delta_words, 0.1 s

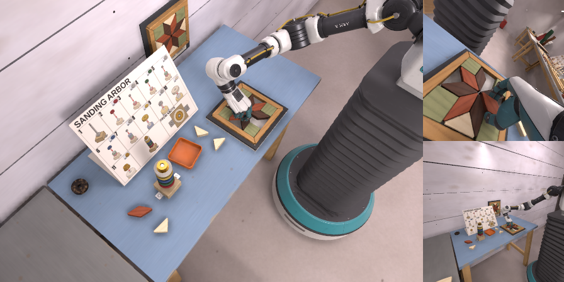R 137 1010 676, 0 100 0, 79 0 -62, 33, tips 15 22 124, 24 71 126, 6 70 126, -10 41 59, -22 41 54. Base. Camera 1051, 2 88 48, 100 -3 0

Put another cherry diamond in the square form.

R right 0 open 6t500498500i500504500m500504500r500499500l500500500 B500500500
